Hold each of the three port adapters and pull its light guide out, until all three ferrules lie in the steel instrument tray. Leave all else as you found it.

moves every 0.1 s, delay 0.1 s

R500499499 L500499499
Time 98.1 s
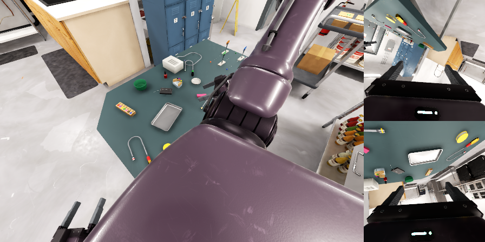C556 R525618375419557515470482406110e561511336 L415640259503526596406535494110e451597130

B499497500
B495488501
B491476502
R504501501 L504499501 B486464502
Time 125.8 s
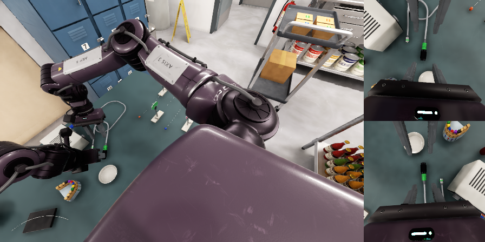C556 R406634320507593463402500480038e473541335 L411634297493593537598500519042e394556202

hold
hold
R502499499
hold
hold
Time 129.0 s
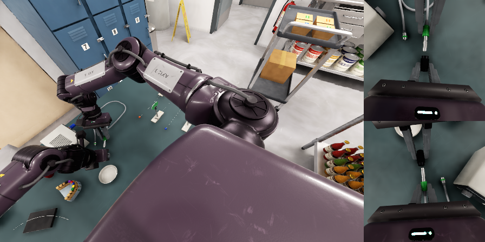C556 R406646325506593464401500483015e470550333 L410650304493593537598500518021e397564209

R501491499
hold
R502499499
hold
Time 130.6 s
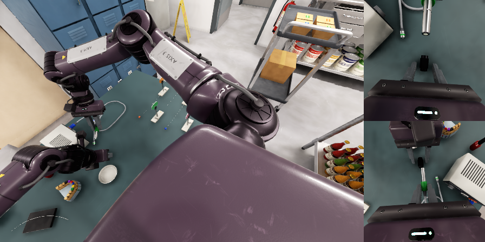C556 R405623328498593462402491483015e479535340 L410650303494593537598500517042e397564209

R499447505499500506500 L500497499
R498447505499500506500 L501490498
R499447505498500505500 L501482496
R499448503498500505500 L501472494
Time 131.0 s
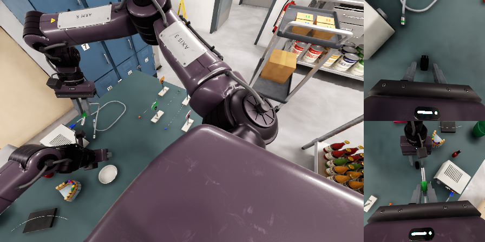C556 R404602330491592461403483483015e485527341 L410648303493593537598500517042e396563208

R499451501499500506500 L501464492e495481493
R501457497499500505500e510481497 L499461490500502501500
R503464493499500504500e511480496 L497463489499504502500
R505472487500500504500 L494467487499508503500
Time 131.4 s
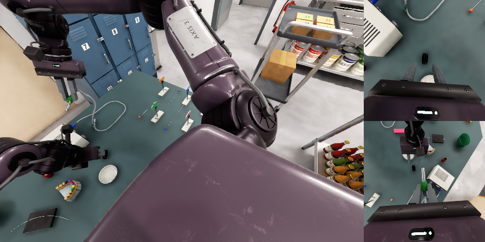C556 R403582330483590459405475484015e490518341 L410633300493593537599501515042e394556205

R508478482500500503500 L491472485499511504500
R510485476499500502500 L488478485498512504500
R511491472499500502500 L487482485498513504500
R511496472 L490487488498511504500
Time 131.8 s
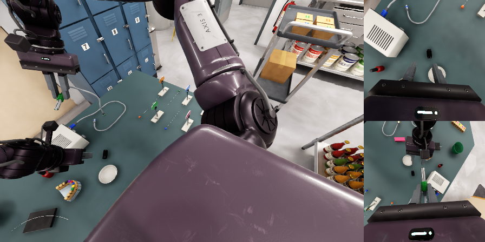C556 R407574321479589459406470484015e499515344 L405621293494593536600508496042e392547197

R511498473500500501500 L493491491499508503500
R510499477 L496495494
R508500482 L498498497500501501500
R505500487 L500499499
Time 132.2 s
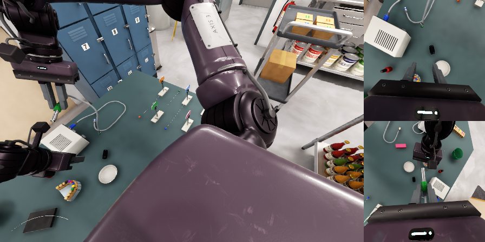C556 R411574312478589459406469484015e502517346 L402618291494593536599510489042e392545194

R503499493500499501500
R502499496
R502499498500500500500
hold
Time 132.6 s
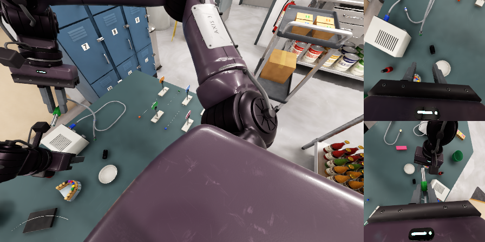C556 R412574309478588459406469483015e503517347 L402618291494593535599511489042e392545194

hold
hold
hold
hold
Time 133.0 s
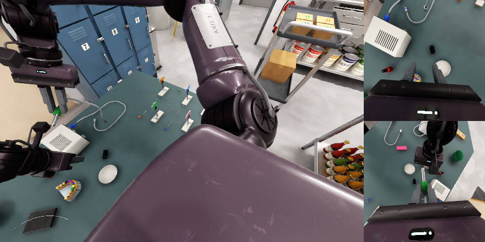C556 R412574309478588458406469484015e503517347 L402618291494593535599511489042e392545194

hold
hold
hold
hold
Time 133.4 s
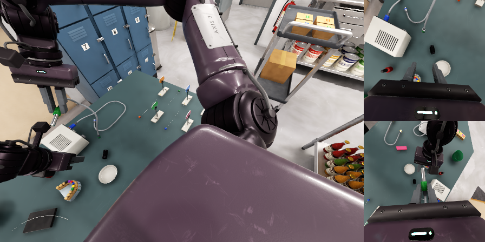C556 R412574309478588459406469484015e503517347 L402618291494593535599511489042e392545194

hold
hold
hold
hold
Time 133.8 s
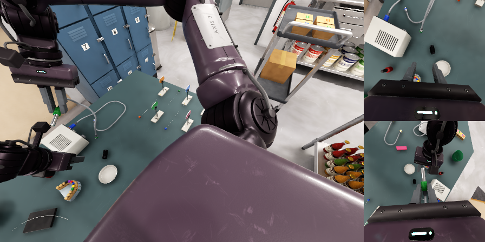C556 R412574309478588459406469484015e503517347 L402618291494593535599511489042e392545194

hold
hold
hold
hold
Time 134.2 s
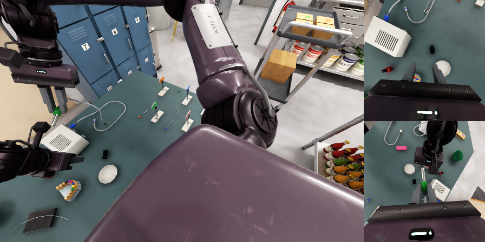C556 R412574309478588459406469484015e503517347 L402618291494593535599511489042e392545194

B499502500
B495507500
B490515500
B484524500
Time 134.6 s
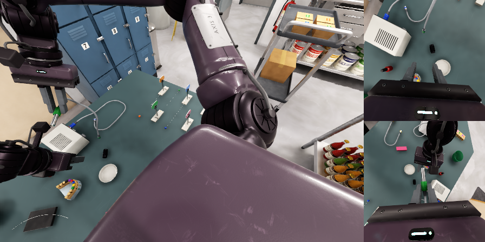C556 R412574309478588458406469484015e503517346 L402618290494593535599511489042e392545194

B479532499
B474540499
B471545500
B468550500
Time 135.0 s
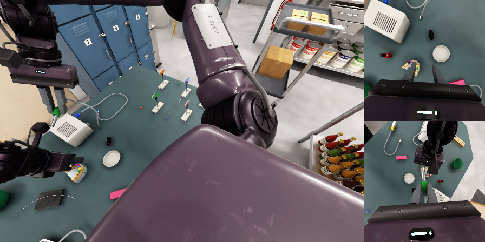C556 R412574309478588458406469484015e503517349 L402618290494593535599511489042e392545196

B465553499
B464555499
B463556499
B464556499
